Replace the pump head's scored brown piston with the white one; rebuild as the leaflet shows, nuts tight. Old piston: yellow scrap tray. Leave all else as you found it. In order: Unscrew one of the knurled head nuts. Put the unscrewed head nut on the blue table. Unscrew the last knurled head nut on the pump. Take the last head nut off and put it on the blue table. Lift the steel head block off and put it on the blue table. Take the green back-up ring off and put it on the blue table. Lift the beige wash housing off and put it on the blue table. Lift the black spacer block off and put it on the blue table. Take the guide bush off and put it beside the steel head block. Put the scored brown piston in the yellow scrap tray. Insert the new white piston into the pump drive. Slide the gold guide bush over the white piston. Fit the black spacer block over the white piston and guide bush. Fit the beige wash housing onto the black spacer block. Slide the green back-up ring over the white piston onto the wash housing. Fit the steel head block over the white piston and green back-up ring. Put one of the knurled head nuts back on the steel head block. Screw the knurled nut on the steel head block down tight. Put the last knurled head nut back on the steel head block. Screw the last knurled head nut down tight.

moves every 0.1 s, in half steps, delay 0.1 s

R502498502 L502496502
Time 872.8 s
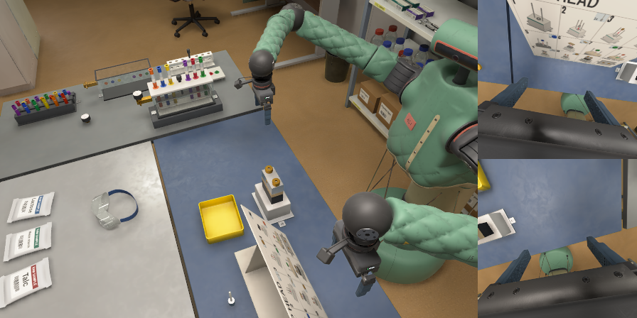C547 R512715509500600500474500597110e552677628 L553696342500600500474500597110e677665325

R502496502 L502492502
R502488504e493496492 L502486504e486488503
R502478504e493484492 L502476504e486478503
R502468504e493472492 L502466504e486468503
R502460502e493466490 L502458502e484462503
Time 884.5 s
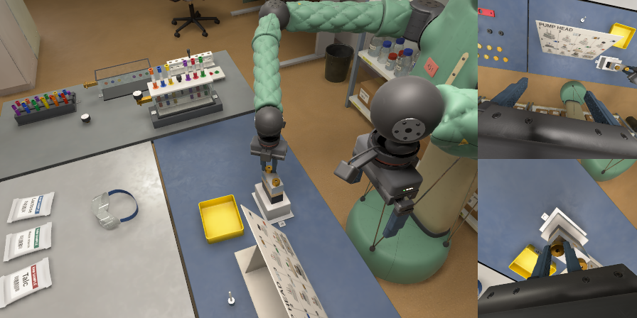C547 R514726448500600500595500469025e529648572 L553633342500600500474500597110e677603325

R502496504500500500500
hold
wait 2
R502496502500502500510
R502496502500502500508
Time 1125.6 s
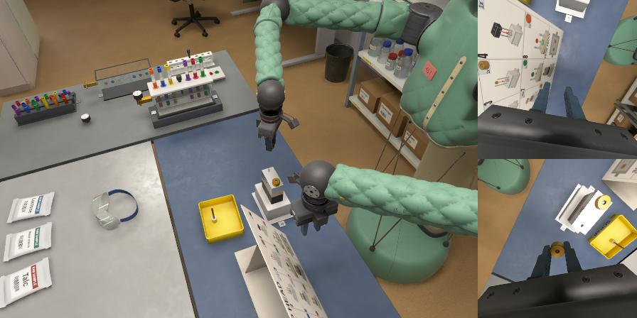C547 R516715458500600500467500406025e530649582 L538712378500600500594500533028e650629324

R494532444498472500500
R498536474498474502500
R500526496500454502500e496522478
R500506502500428500500e499510486
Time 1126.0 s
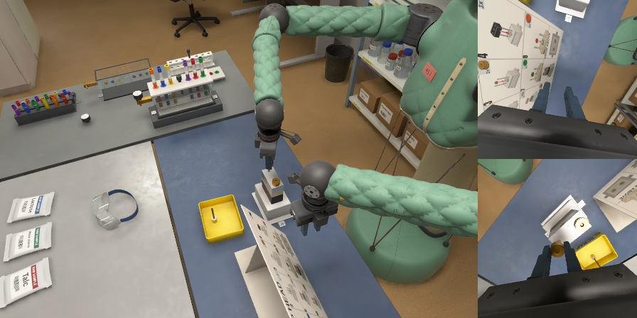C547 R515721448500600500484500401025e529653574 L538712378500600500594500533028e650629324

R500496502500412500500
R502500502500408500500
R502492500500408500500e497510488
R502496504500408500500e499508490
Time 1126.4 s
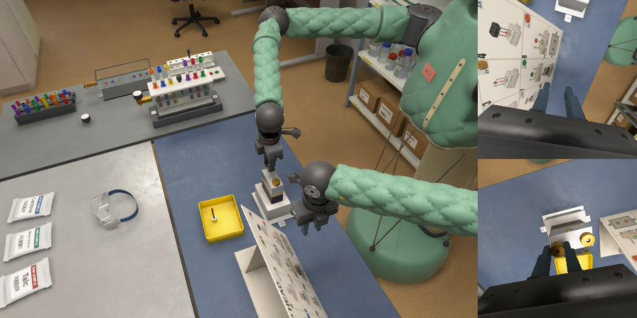C547 R514722447500600500540500408025e529654573 L538712378500600500594500533028e651630324

R502498504498408500500
R502502504500412500500e499518490
R500492502500444500500
R502496502500478500500
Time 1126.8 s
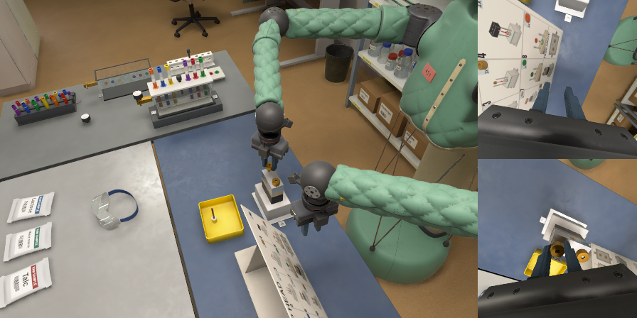C547 R514722448500600500587500451025e529655573 L538712378500600500594500533028e651629324

hold
hold
R500504504
R498512504
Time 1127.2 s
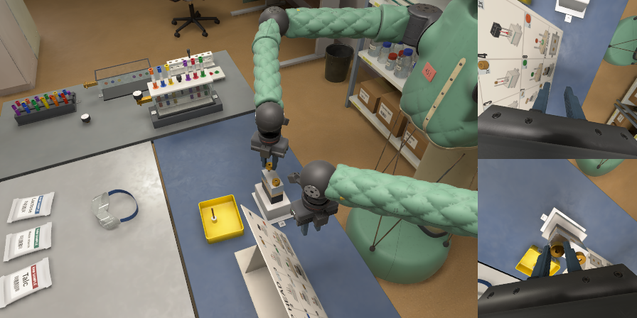C547 R515722447500600500591500459025e529655573 L538712378500600500594500533028e651629324

R498518504
R500516504500506500500
R502508504500544500500
R500500502500584502500e499504488
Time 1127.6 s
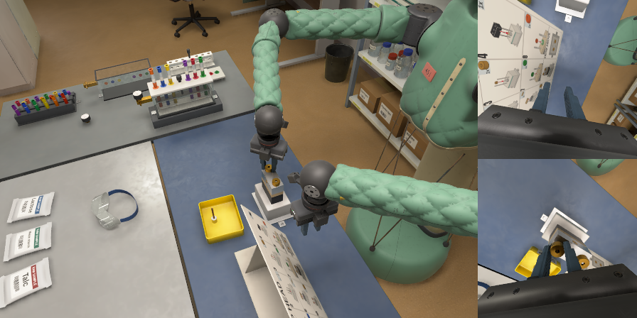C547 R514726448501600500591499458025e529657573 L538712378500600500594500533028e651629324

R500500502500610500500
R500500502500612500500e499502486
R500500502500614502500
R500500504500614500500e499502488
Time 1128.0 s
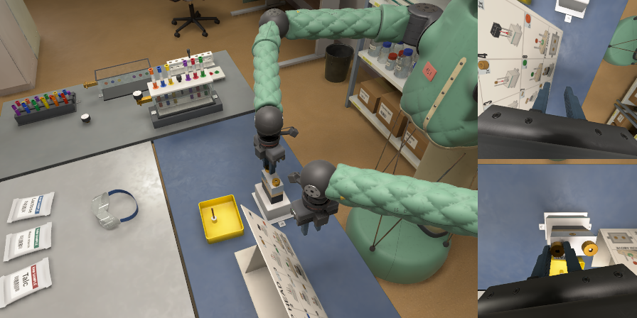C547 R514726448500600500536500407025e529656573 L538712378500600500594500533028e650629324

R500500504500614500500
R500500504500614500500
R500500504500612500500e499506488
R500500504500614500500
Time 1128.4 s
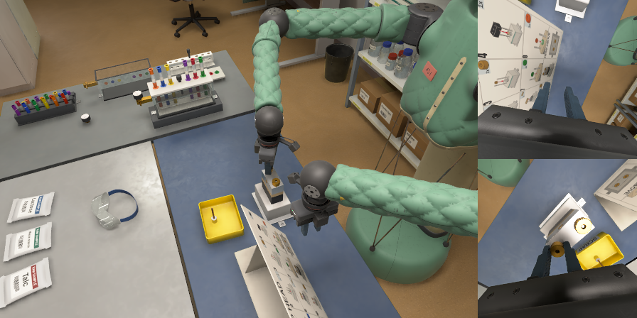C547 R514726448500600500467500406025e529656573 L538712378500600500594500533028e650629324

R500500504500614500500e499502484
R500500504500614500500
R500500504500612500500e499504486
R500500504500614500500
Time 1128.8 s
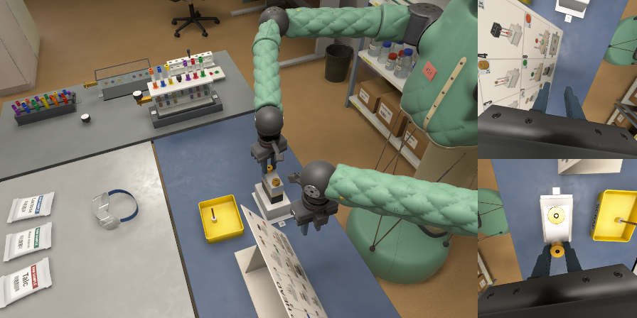C547 R514726447500600500406500467025e529655573 L538712378500600500594500533028e650629324

R500500504500614500500e499504484
R500500504500616500500
R502500504500614500500e499502486
R502500504500614500500
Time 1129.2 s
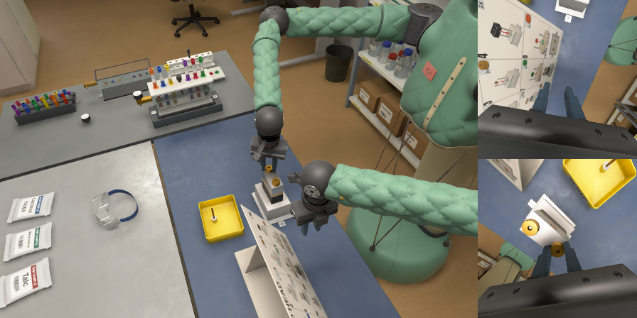C547 R514726447500600500411500546025e529654573 L538712378500600500594500533028e650629324

R502500504500612500500e499502486
R502500504500614500500
R502500504500614500500e499502486
R502500504500612500500
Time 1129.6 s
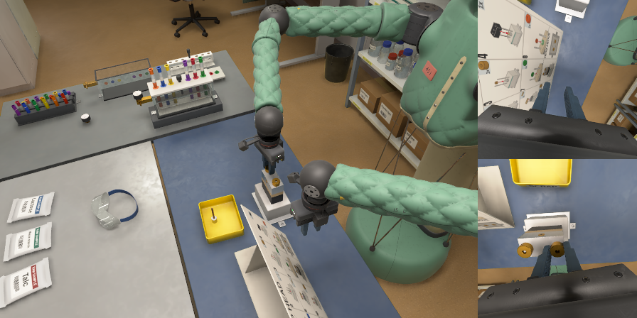C547 R514726448500600500461500592025e529653573 L538712378500600500594500533028e650628324

R502500504500614500500e499502486
R502500504498612500500
R502500504500614500500e501496488
R502500504500614500500
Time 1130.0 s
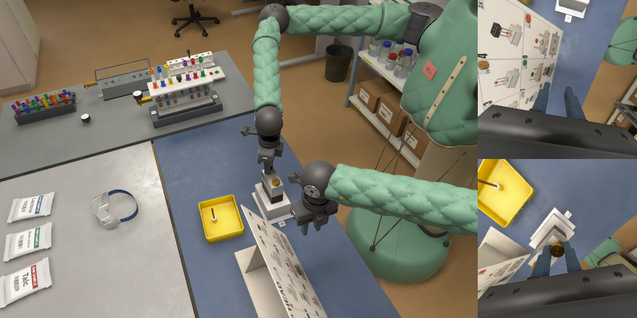C547 R514726448500600500539500592025e529652573 L538712378500600500594500533028e650628324

R502500502500614500500
R502500502500604500500e499502488
R502500504498568500500
R502500504500528500500
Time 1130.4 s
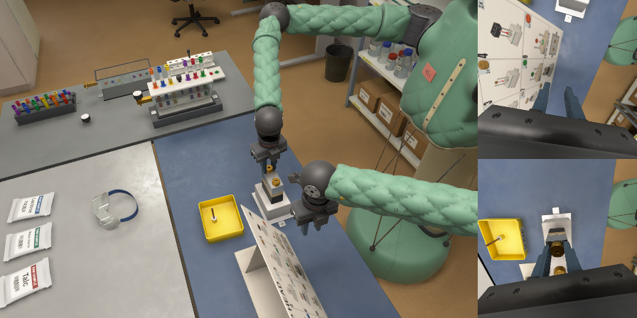C547 R514726448500600500592500538025e529650572 L538712378500600500594500533028e651630324

hold
hold
R502500502500498500510
R502500502500498502508
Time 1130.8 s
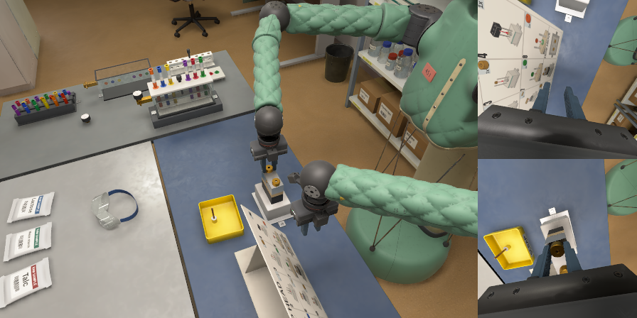C547 R514726448500600500597500526025e529649572 L538712378500600500594500533028e651629324

hold
hold
R502496502500492500500
R502496502500456500500
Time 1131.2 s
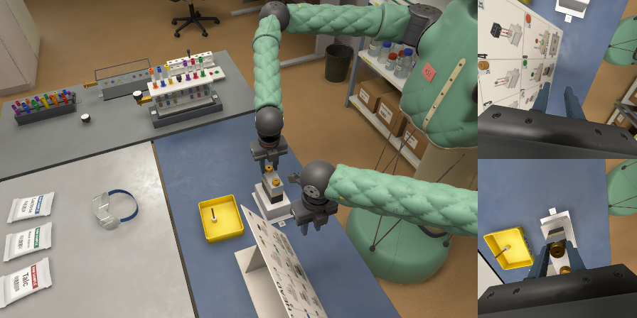C547 R514727448500600500596500527033e529649572 L538712378500600500594500533028e651630324

R502496504500416500500e497518490
R500496504500392500500
R500496502500388500500e499516490
R502498502500386500500
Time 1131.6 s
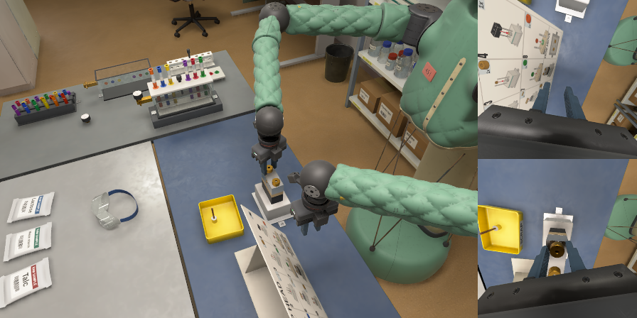C547 R514726448500600500573500569033e529651573 L538712378500600500594500533028e651629324

R502496502500386500500e499516488
R500494502500388500500 Le482494505
R502498504500388500500
R502496502500388500500
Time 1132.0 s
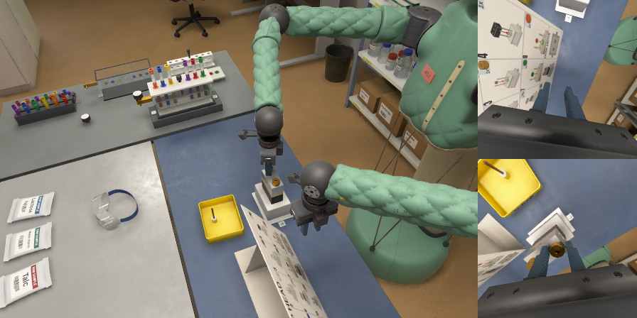C547 R514727448500600500501500600033e529652573 L538712378500600500594500533028e651630324

R502500504500388500500e497520488
R500498502500386500500 Le486506503
R502496502500386500500e499512488
R502500502500386500500
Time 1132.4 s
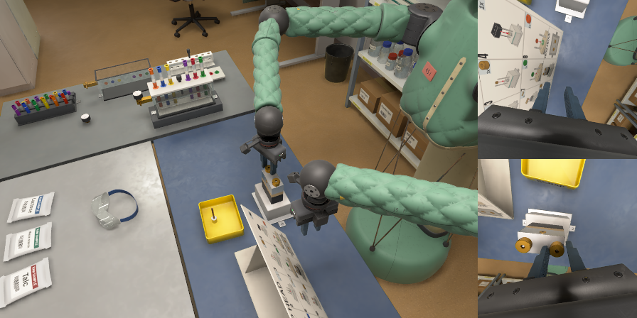C547 R514727448500600500423500563033e529655573 L538712378499600500594500533028e651630324

R502492502500386502500e499510488
R502496504500386502500e499510488
R502496504500388500500 Le482500505
R500496502500386500500
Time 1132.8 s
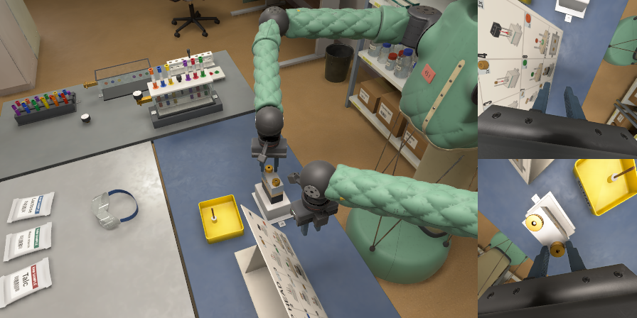C547 R514727448499600500401499488033e529655573 L538712378500600500594500533028e651630324

R500496502500386500500
R502500504500388500500e499518488
R502498502500388500500 Le484504503
R502496502500390500500
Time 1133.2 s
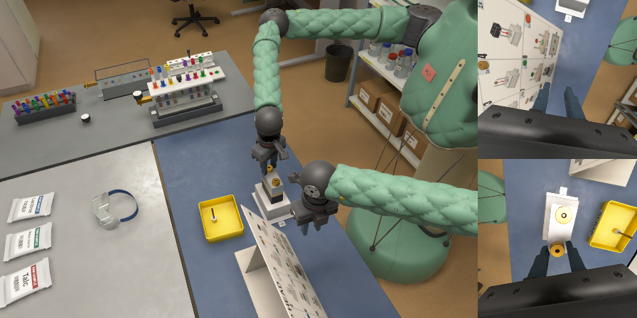C547 R514727448500600500440500420033e529656573 L538712378500600500594500533028e651631324

R502492502500388502500
R502502504500386500500
R500498502500386500500e499516490
R500496502500388500500
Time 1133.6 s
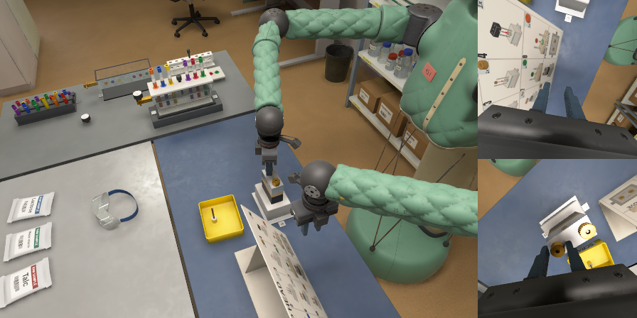C547 R514726448500600500515500401033e529657573 L538712378500600500594500533028e651630324

R502496502500388500500e499510490
R502496504500388500500
R502496504500394500500e499510490
R502498504500432500500 Le482502505
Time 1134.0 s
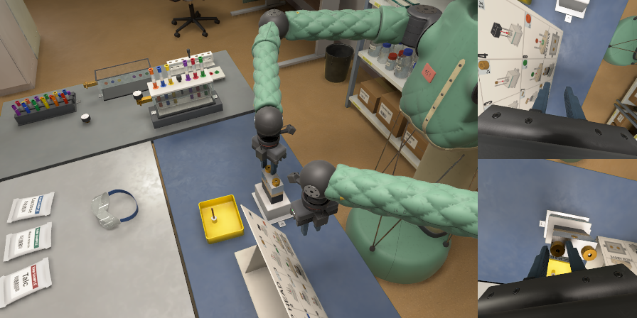C547 R514726448500600500581500442033e529658573 L538712378500600500594500533028e651630324

R502496502
R502496502498496500500
hold
R500496502500500500500
